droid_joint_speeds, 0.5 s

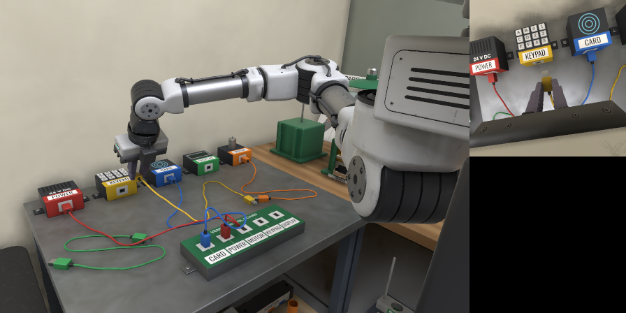R joints 39 102 -94 107 75 -74 -108, 805 120 943, 44 -1 -90, 0 -100 2, 18. Torso joints 630. Base. Camera 75 409 1286, 72 -59 -36, -62 -78 3

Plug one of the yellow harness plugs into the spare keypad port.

[-0.15, -0.15, -0.15, -0.16, -0.17, 0.09, 0.04, 1.00, 0.000, 0.000, 0.000, 0.000]
